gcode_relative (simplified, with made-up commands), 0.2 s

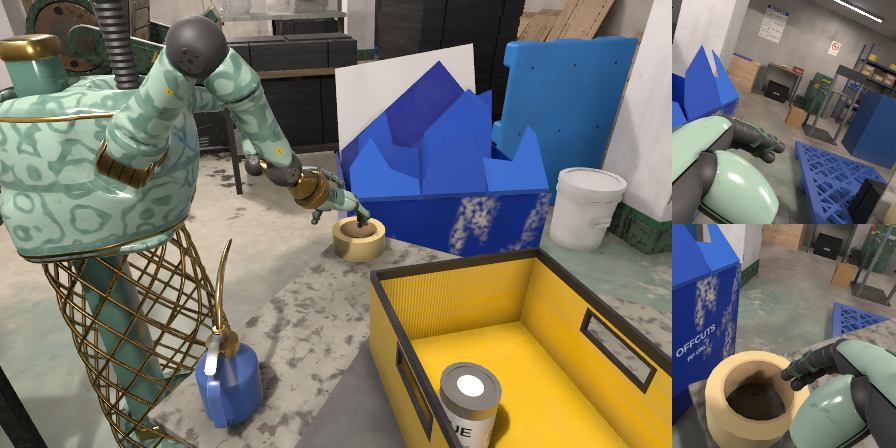R 408 -152 845, 2 50 -86, 99 -14 -6, 76, tips 13 -5 105, 18 84 105, 4 84 105. L 421 66 807, 38 -86 -34, -92 -37 -10, 81, tips 13 10 103, 18 -88 104, 3 -89 105. Camera 261 -860 1245, 17 85 -49, 98 -21 -2

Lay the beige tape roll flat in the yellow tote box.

T1 G91 G1 X0.4 Y4.6 Z-8.6 A0.0 B0.0 C0.0 S68.7
T1 M100 (thumb) 0.1 6.0 0.0
T1 M100 (index) 0.5 -6.9 -0.2
T1 M100 (middle) 0.0 -5.8 0.0
T2 G91 G1 X-0.2 Y-0.3 Z-0.1
